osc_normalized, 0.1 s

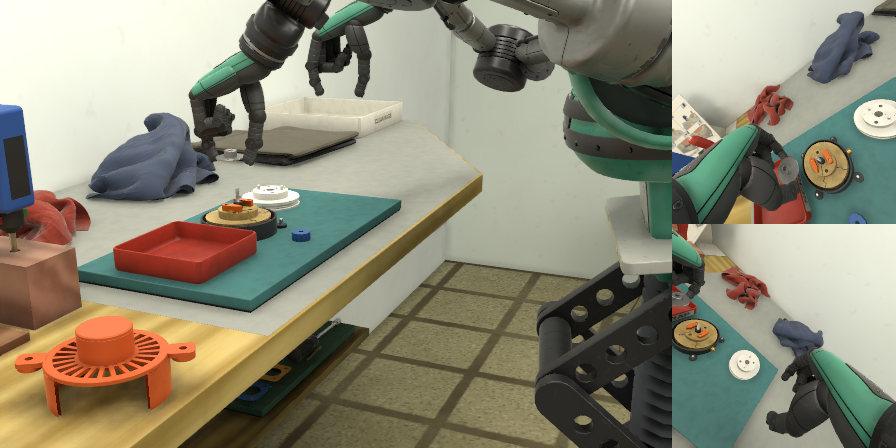R 469 -185 191, 1 0 -100, 100 -5 1, 32, tips 15 14 125, 16 77 125, 6 44 74, -10 40 67, -22 39 60. L 552 61 136, 1 1 -100, -99 11 -1, 21, tips 15 -21 124, 15 -71 125, 6 -43 71, -10 -41 63, -21 -40 57. Base. Camera 170 1009 339, 24 -93 -28, -97 -24 -2

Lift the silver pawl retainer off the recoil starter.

[0.053, 0.129, -0.027, 0.003, -0.004, -0.017, 0.53, 0.000, 0.010, -0.003, 0.000, -0.038, -0.003, 0.000, 0.000, 0.000, -0.001, -0.003, -0.007, -0.001, 0.000, -0.008, -0.035, 0.132, 0.032, 0.006, 0.001, -0.045, 0.87, 0.000, 0.000, 0.000, 0.000, 0.000, 0.000, 0.000, 0.000, 0.000, 0.000, 0.000, 0.000, 0.000, 0.000, 0.000, 0.000, 0.000, 0.000]
